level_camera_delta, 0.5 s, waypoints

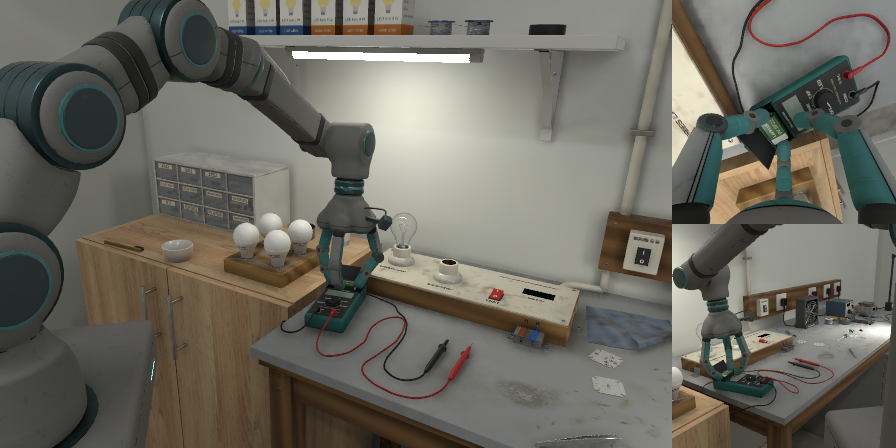R 22 448 958, -4 99 -13, -98 -7 -21, 43, tips 0 -34 179, 22 13 175, -31 17 179. Camera 498, 1 32 95, 100 -2 0

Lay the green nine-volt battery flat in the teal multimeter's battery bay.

R500500500498500501484t500501499i500500500m502498499
